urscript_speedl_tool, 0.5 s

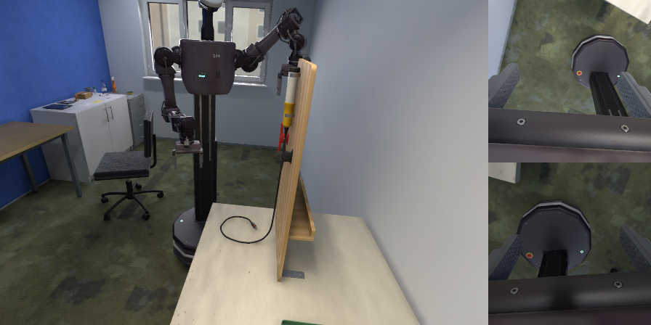R -239 558 1101, 0 100 0, -97 0 -26, 110. L 226 199 1181, 0 100 0, -97 0 -26, 110. Base. Camera 760, 2 43 90, 100 -6 0

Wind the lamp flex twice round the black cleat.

speedl(in_tool([0.000, 0.003, 0.001, 0.00, 0.00, 0.00]), a=5) # right
rq_move(0) # right
speedl(in_tool([0.000, 0.004, -0.001, 0.00, 0.00, 0.00]), a=5) # left
rq_move(0) # left
set_base([0.049, -0.129, 0.290])
